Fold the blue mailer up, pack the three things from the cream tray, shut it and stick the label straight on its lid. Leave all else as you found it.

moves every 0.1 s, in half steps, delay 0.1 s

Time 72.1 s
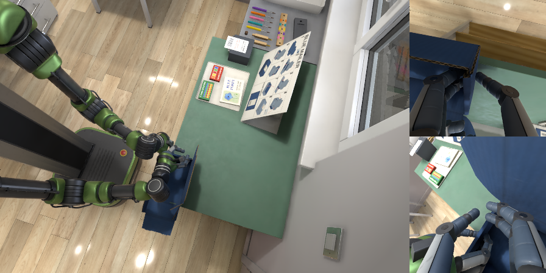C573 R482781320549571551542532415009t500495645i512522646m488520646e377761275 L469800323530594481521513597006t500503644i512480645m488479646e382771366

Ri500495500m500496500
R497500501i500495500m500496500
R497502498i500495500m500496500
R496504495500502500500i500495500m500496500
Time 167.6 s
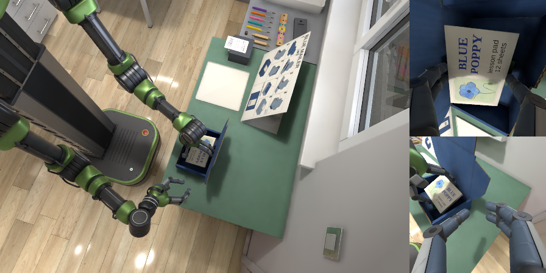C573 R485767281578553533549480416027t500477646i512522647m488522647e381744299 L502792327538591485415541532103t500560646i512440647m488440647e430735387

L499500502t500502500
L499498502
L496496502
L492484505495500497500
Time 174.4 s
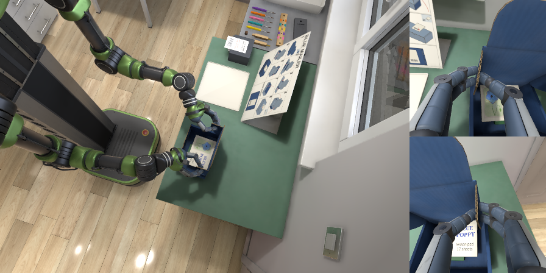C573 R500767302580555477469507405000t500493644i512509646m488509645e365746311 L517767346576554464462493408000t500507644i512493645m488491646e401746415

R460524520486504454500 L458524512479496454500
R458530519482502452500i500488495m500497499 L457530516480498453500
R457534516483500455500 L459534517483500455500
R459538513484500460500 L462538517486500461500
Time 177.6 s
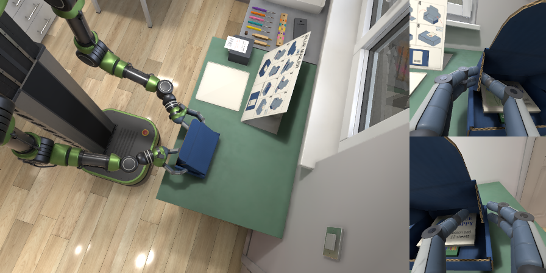C573 R485779307594522474472505404032t500475646i512524647m488525647e344743312 L503778351589516458458494409000t500507644i512495644m488492646e384745422

R444490496501506545500
R450488474490500539500
R462486451469490528500
R474482435447474517500
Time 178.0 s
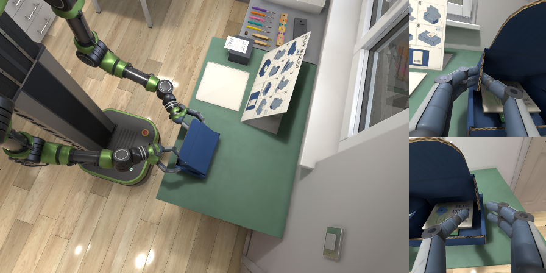C573 R477778307587541472471497404032t500475646i512524647m488525647e338741314 L503778351589516458458494409000t500507644i512495645m488492646e384745422

R484474434425458511500
R489462444412448505500
R495446462405442506500
R497432482402440503500
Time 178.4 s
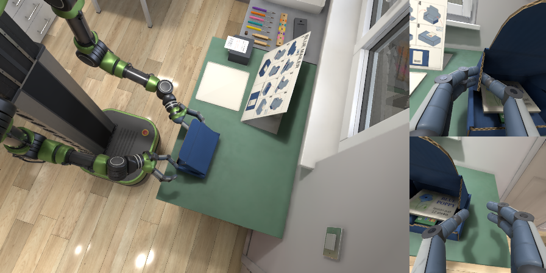C573 R474774297590536476492460409032t500475646i512524647m488525647e340742319 L503778351589516458458494409000t500507644i512495645m488492646e384745422

R501424498401440505500
R504424509401440505500
R509434524404444505500
R516452540412448503500
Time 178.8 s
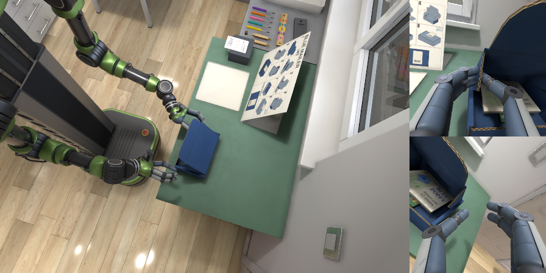C573 R474762297595529489518419444032t500475646i512524647m488525647e343743317 L503778351589516458459494409000t500507644i512495645m488492646e384745422

R522470560426456502500t500505500i500495500m500495500
R527484575445466502500
R532494590466478503500t500506500i500495500m500495500 Lt500486493i500508497m500511495
R536496602t500506500i500495500m500495500 Lt500499500i500501500m500501500
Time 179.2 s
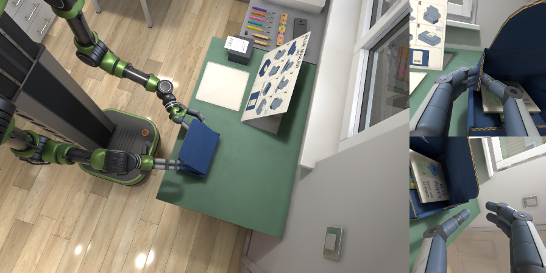C573 R477758304596528500527406482026t500479646i512521647m488522647e345743314 L503778351589516458459494409000t500507644i512495645m488492646e384745422

R536498606493496500500t500506500i500495500m500495500 Lt500501500i500499500m500499500
R532498597t500506500i500495500m500495500 Lt500502500i500497500m500497500
R524500576t500506500i500495500m500495500 Lt500503500i500496500m500496500
R516500547t500506500i500495500m500495500 L496502502502500504500t500507500i500492501m500492500
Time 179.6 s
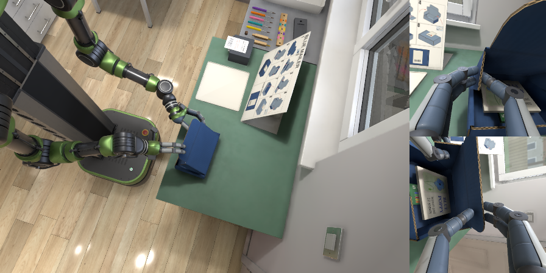C573 R483757320596528502528405490014t500485646i512516647m488516647e350744309 L503779352589516458459494409001t500510645i512493645m488491646e384745422

R506500525t500506500i500500499m500495500 L485498505505498510500t500518500i500483501m500485500
Rt500506500i500501500m500495500 L469496512513494522500t500524500i500476501m500478500
Rm500495500 L456496522521492531500t500527500i500473501m500473500
Rt500500499m500495500 L452496541525488539500t500527500i500470500m500471500
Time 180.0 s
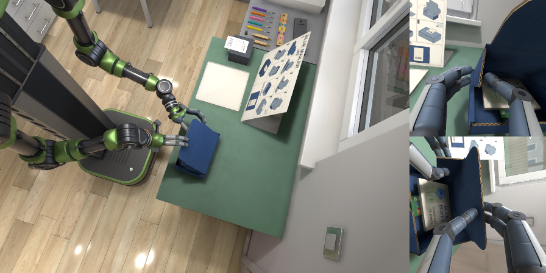C573 R485757326596528502528405490004t500492646i512515647m488511647e353745308 L501779352589524460460495408039t500530645i512474646m488473646e381744424

R497500501499500497500t500509496i500492497m500493497 L463498564526488542500t500525500i500472500m500473500
R496502502497500493500t500519489i500484493m500486492 L487502590524492541500
R493508503495500485500t500527483i500478489m500480488 L520504601525496543500t500510500
R488512504491500476500t500525484i500479490m500480489 L558502596527500552500
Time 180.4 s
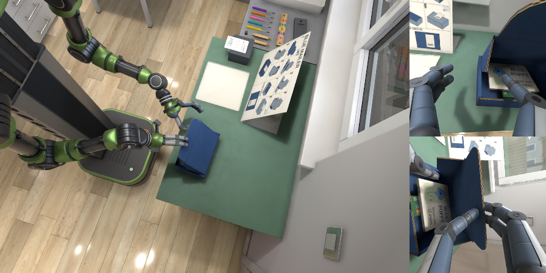C573 R485757326596527502527404491000t500494645i512514646m488509647e353745308 L496780360584544468465499406092t500555646i512446647m488446647e375743425

R485518505490500466500t500523486 L592496575534498560500
R484522504487500459500 L624490550540492564500
R482526503485500456500t500522487 L638484519548484564500
R482528503483500455500 L639476484552474560500
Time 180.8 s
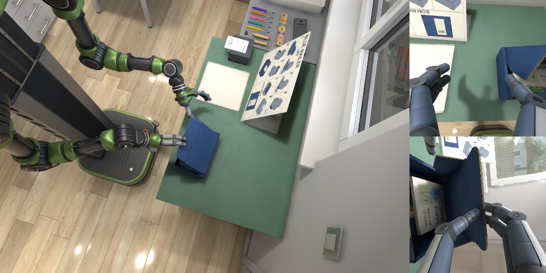C573 R483760326600510501510401496000t500496644i512513646m488509646e344743305 L510780374564574480465505406100t500559646i512442646m488443646e400746416

R482528503483500455500 L624470447556466555500
R484528504482500452500 L603466411556460546500
R484526504483500455500 L572470385556454539500
R485526505486498458500 L537480366557448530500
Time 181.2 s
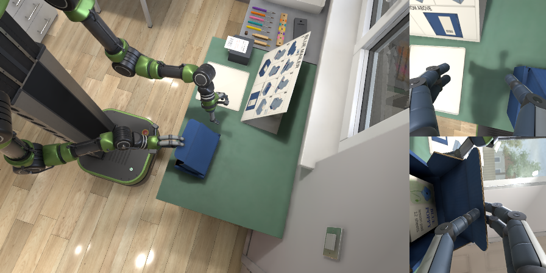C573 R481763327599486500486401505000t500496644i512514646m488509646e341742303 L529778367540591514477524406100t500559646i512442646m488443646e434737402

R487520506489498468500 L500492357553448521500
R491514504493496477500 L470504353545454511500
R493508503 L449516357535464505500
L439526365521476501500
